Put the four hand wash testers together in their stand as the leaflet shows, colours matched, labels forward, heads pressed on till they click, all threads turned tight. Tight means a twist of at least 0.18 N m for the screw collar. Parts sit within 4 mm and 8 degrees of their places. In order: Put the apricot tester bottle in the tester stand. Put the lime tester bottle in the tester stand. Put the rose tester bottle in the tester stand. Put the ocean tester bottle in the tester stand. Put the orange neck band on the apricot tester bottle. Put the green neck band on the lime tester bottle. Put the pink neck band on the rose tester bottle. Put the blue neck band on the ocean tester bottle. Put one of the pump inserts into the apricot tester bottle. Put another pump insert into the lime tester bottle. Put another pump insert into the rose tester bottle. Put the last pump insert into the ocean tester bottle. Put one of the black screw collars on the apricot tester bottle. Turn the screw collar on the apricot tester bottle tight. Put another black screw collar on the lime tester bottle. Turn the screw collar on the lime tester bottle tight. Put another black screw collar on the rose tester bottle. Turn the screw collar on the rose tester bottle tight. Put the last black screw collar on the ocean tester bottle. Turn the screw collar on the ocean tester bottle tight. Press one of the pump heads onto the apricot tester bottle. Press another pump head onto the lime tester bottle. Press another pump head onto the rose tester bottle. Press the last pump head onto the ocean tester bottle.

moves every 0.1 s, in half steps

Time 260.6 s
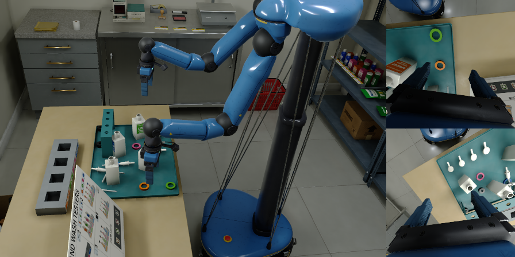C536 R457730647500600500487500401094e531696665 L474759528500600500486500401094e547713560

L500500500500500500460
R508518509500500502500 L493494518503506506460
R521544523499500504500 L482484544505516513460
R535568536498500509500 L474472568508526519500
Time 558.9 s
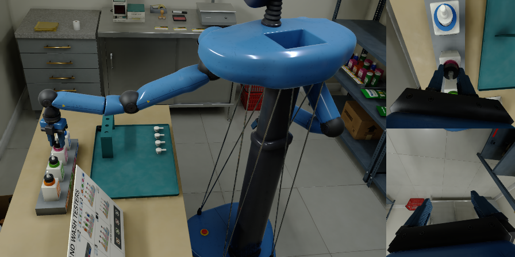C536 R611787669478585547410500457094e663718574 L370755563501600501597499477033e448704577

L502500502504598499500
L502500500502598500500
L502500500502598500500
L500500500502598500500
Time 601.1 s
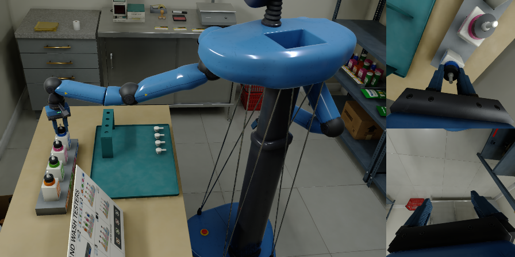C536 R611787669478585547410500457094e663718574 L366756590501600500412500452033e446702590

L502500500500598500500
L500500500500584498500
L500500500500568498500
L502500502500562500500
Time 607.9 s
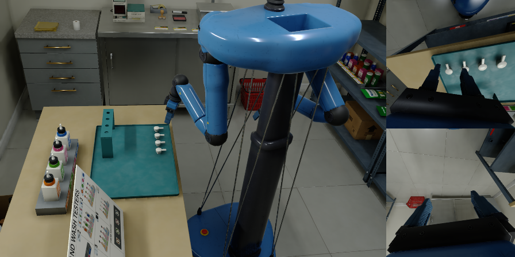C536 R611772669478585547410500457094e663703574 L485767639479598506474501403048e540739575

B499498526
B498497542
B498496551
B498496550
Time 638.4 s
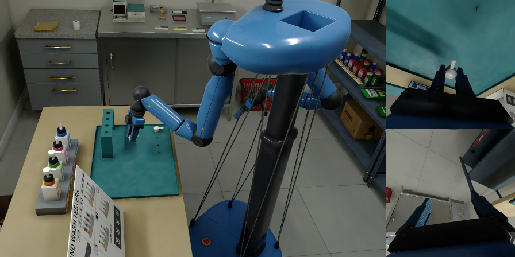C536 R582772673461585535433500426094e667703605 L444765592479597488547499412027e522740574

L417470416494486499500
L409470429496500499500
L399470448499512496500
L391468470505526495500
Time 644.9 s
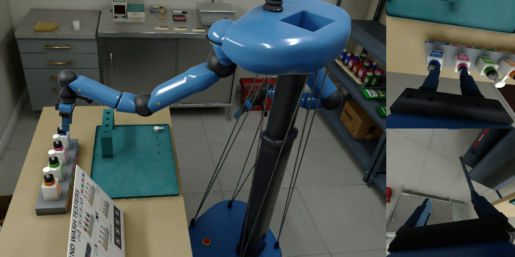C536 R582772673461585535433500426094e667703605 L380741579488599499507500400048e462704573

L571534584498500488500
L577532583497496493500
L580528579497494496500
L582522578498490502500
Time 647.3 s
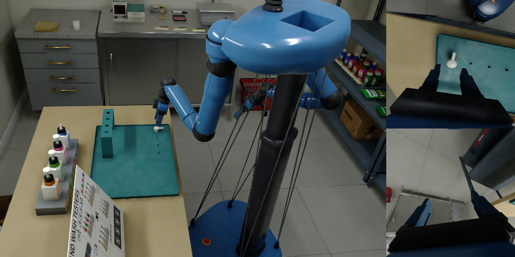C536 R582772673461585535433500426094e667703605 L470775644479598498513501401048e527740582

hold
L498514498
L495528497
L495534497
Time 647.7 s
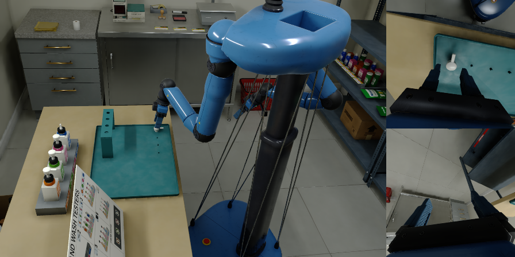C536 R582772673461585535433500426094e667703605 L470779643479598498513500401048e527740581

L496534499500498498500
L496530499
L498524498
L500516498
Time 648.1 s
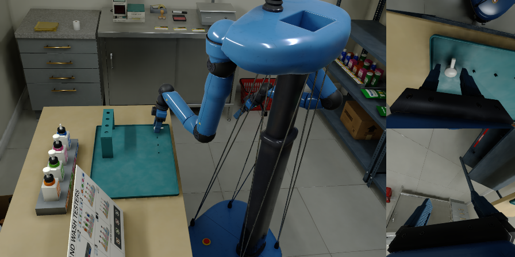C536 R582772673461585535433500426094e667703605 L469785643480598497514500401048e527740581

L498508500
L498504500
hold
hold
L502500500500500500460
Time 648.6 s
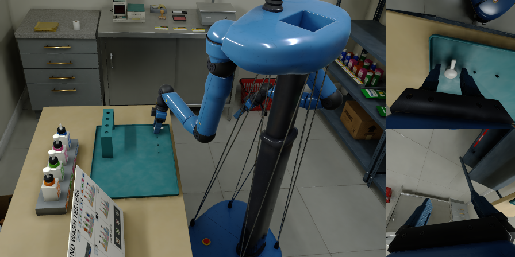C536 R582772673461585535433500426094e667703605 L469786643480598497514500401048e527740581

L502500500500500500460
L500498500500500500460
L500498500500500500460
L500500500500500500469
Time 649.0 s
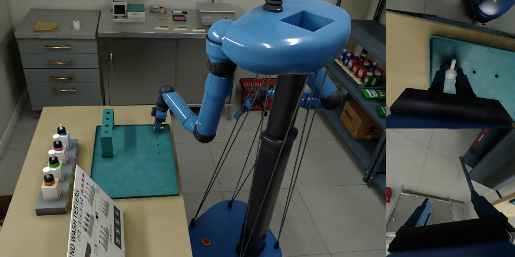C536 R582772673461585535433500426094e667703605 L469786643480598497514500401027e528740581

hold
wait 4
L498468500
L491434496
L464424482498494502500
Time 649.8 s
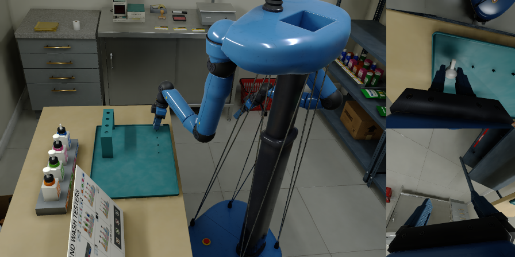C536 R582772673461585535433500426094e667703605 L468779643479598498514501401027e527740581

L435430465494488503500
L414440453494486503500
L405450447494488503500
L401452447496490503500
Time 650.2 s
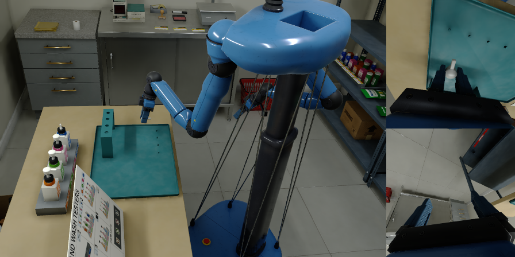C536 R582772673461585535433500426094e667703605 L451765633478597493523498403027e518738586

L401448449498494502500
L399448452498500502500
L398452454
L398456454498504498500
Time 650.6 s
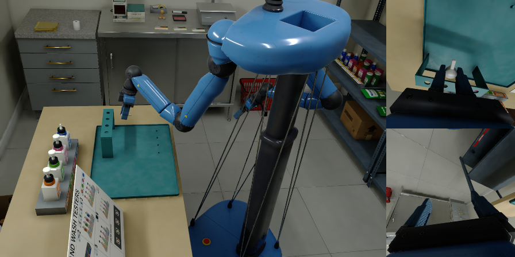C536 R582772673461585535433500426094e667703605 L428754622477597492524497403027e502732590

L397462452499508494500
L397470448500508490500
L397476448499510486500
L396478446499510486500
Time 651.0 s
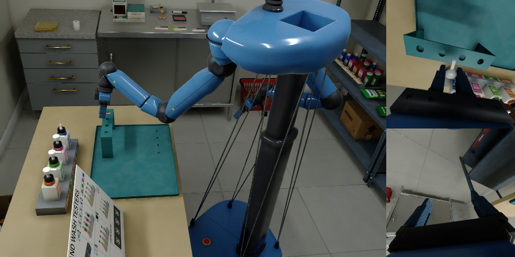C536 R582772673461585535433500426094e667703605 L405747611485599492518495402027e482721590

L398478446500508490500
L398476446504508497500
L397472448505506505500
L405470451504504511500
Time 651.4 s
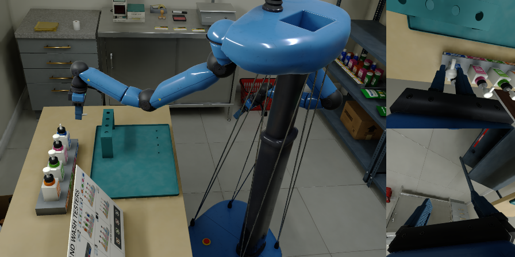C536 R582772673461585535433500426094e667703605 L382742599489599495512496401027e464704585

L415472457505504513500
L430486464505502513500
L450500473502500512500
L473514489
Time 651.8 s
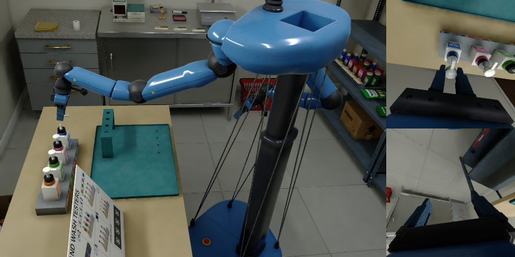C536 R582772673461585535433500426094e667703605 L366739590480598498510500401027e456693581

L492520500
L500514502
L500506502
hold
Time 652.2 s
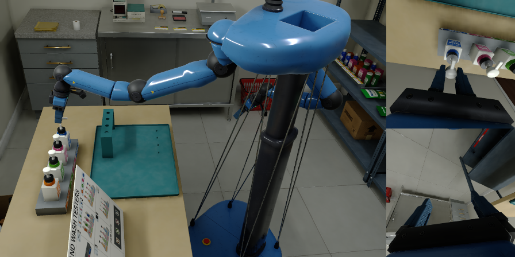C536 R582772673461585535433500426094e667703605 L365741590479598497510500401027e456693581

hold
L502500500
hold
hold
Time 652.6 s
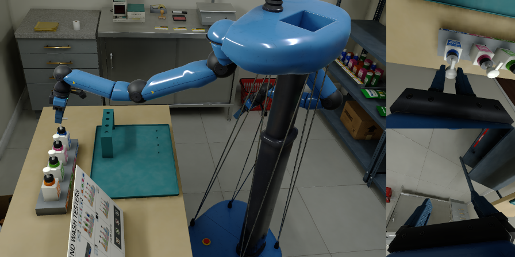C536 R582772673461585535433500426094e667703605 L365742590479598497511500401027e456693581

L502502498
L505506493
hold
L502502498
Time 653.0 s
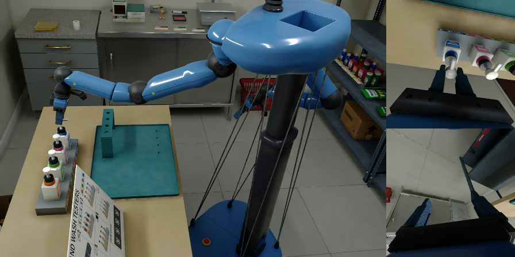C536 R582772673461585535433500426094e667703605 L366743589479598498511500401027e457694580

L500504500
L500508500
L500510502
L500510500
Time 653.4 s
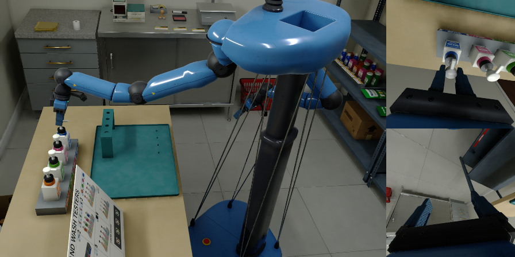C536 R582772673461585535433500426094e667703605 L366744589479598497511500401027e457694580

L500512500
L500514500
L502516500
L502520500
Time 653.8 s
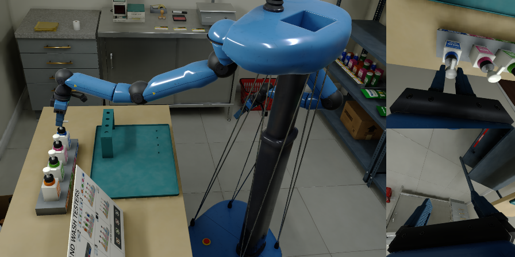C536 R582772673461585535433500426094e667703605 L366745589478598498511500401027e457694580

L500524500
L502526500
L502526500
hold
L502514500
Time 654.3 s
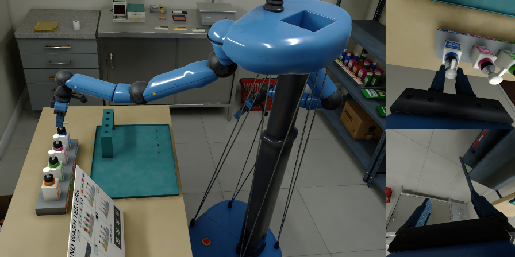C536 R582772673461585535433500426094e667703605 L366747589478598497511500401027e457695580

L502510500
L500504500
L500502500
L502500500
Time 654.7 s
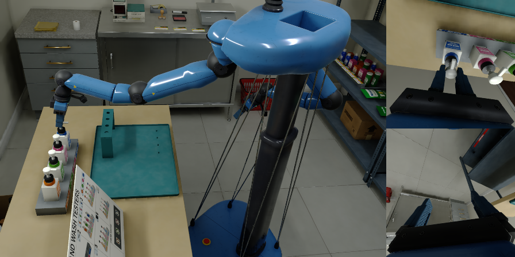C536 R582772673461585535433500426094e667703605 L365747589479598497511500401027e457695580

hold
hold
L500500500502500500513
hold
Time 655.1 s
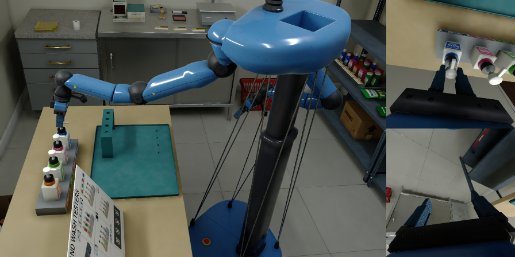C536 R582772673461585535433500426094e667703605 L366747589479598498511500401027e457695580

hold
hold
hold
hold
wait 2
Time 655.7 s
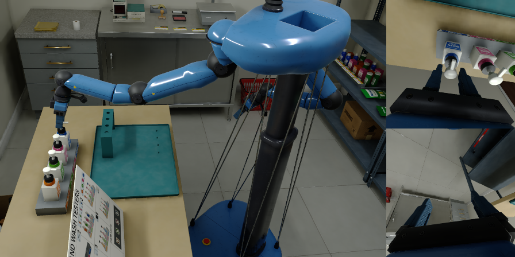C536 R582772673461585535433500426094e667703605 L366747589479598498511500401040e457695580

L500472500
L500442500
L506422499499500506500
L516414497500502510500
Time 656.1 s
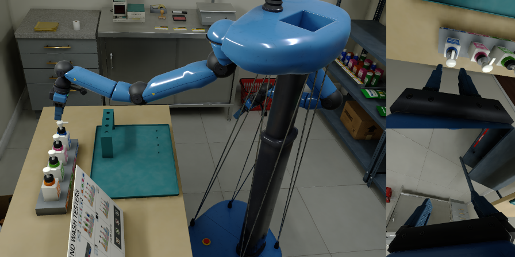C536 R582772673461585535433500426094e667703605 L366733589476597498510501401040e457695580

L528414497500502512500
L538420495500500512500
L544434494502500512500
L544446494502500512500
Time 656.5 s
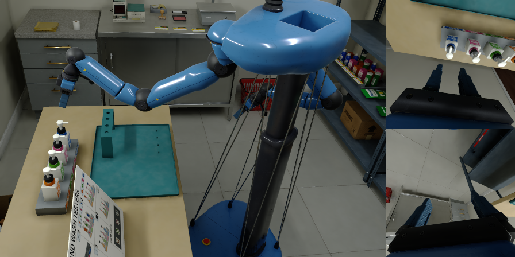C536 R582772673461585535433500426094e667703605 L375717588466594500509503400040e461702579

L540460495501500508500
L534472498501500506500
L520486498
L506496499
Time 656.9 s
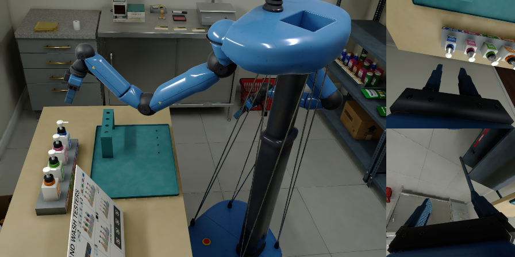C536 R582772673461585535433500426094e667703605 L381711587462593500509504401040e465707579

hold
hold
hold
hold
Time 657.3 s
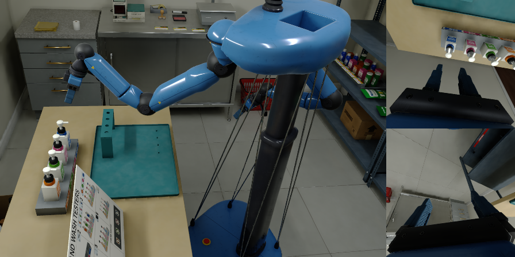C536 R582772673461585535433500426094e667703605 L381711587463593500509504401040e465706579

hold
hold
hold
hold
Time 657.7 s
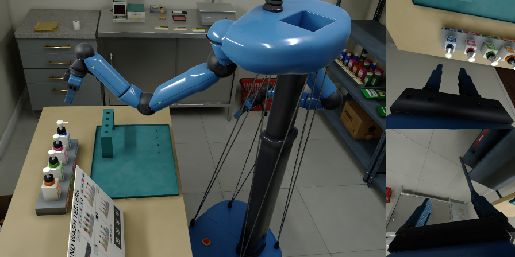C536 R582772673461585535433500426094e667703605 L381711587463593500509504401040e465706579

hold
hold
hold
hold
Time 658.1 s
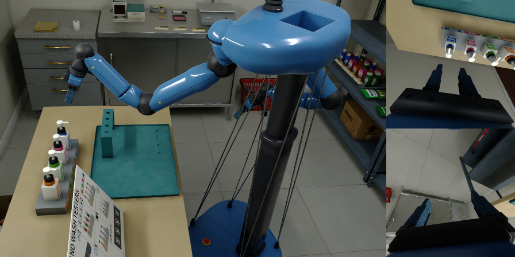C536 R582772673461585535433500426094e667703605 L381711587463593500509504401040e465706579

done
